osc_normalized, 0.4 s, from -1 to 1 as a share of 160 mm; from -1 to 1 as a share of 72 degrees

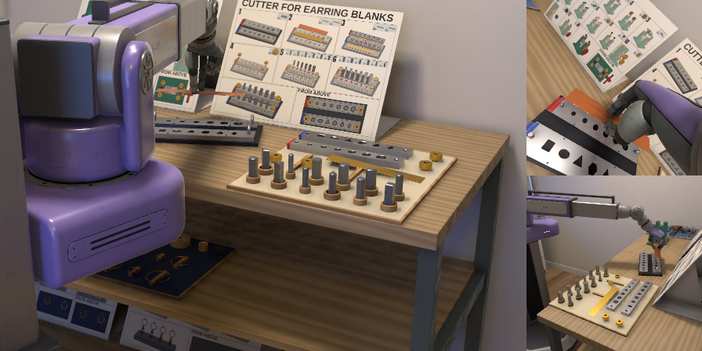R 690 498 105, -4 5 -100, 78 63 0, 13, tips 16 34 120, 23 59 122, 6 66 122, -8 28 64, -17 31 57. Base. Camera -544 -895 626, 67 64 -37, 69 -72 1

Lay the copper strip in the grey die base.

[0.002, -0.022, -0.054, -0.008, -0.002, -0.007, 0.99, 0.000, 0.000, 0.000, 0.000, 0.000, 0.000, 0.000, 0.000, 0.000, 0.000, 0.000, 0.000, 0.000, 0.000, 0.000, 0.000, 0.000, 0.000]
